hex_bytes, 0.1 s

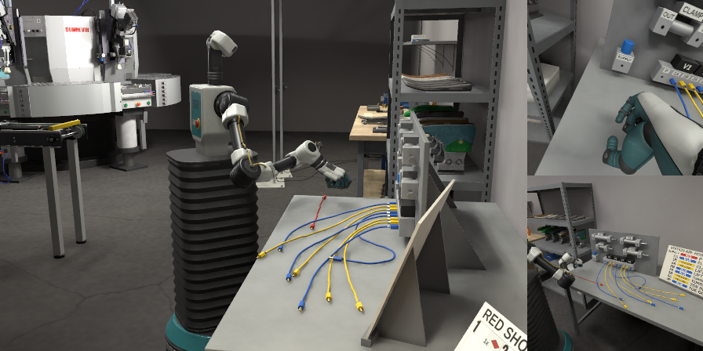R 313 590 2285, 21 94 28, 89 -7 -44, 13, tips 18 27 106, 17 67 108, 6 43 74, -10 41 66, -21 39 60. Base. Camera 651, 0 22 97, 100 1 0

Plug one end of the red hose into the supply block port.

86F70180E877840775DCC800800800800800800800800800800800800800800800800800800
